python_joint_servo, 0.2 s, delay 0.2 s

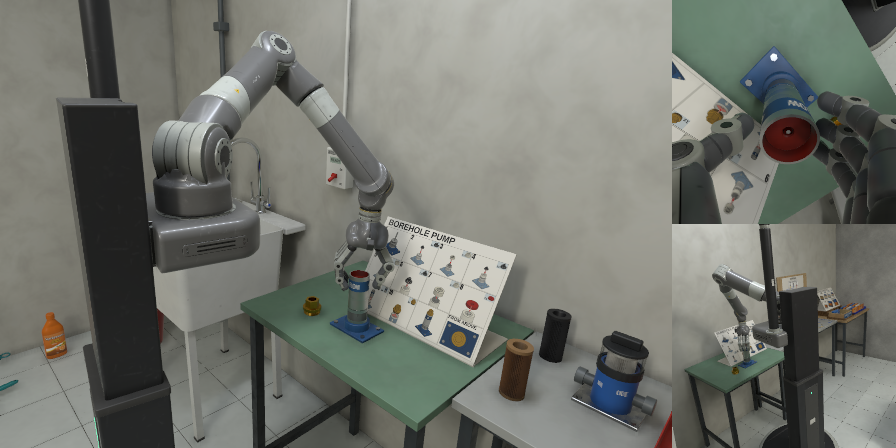R joints -45 57 -48 118 55 53 151, 504 43 151, -6 4 -100, -81 58 7, 66, tips 0 -45 176, 30 42 177, 0 44 178, -30 43 178. Torso joints 937. Base. Camera -174 -838 659, 53 79 -30, 84 -55 4
arm.servo_j([-0.783, 0.994, -0.841, 2.055, 0.956, 0.927, 2.641])
arm.gripper.move(0.066)
arm.move_thumb(0.000, -0.045, 0.176)
arm.move_index(0.030, 0.042, 0.177)
arm.move_middle(0.000, 0.044, 0.178)
arm.move_ring(-0.030, 0.043, 0.178)
torso.move(0.937)
base.move(0.000, 0.000, 0.000)

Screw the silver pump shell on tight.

arm.servo_j([-0.719, 0.922, -0.723, 2.037, 0.799, 0.793, 2.116])
arm.move_index(0.030, 0.042, 0.178)
arm.move_middle(0.000, 0.044, 0.177)
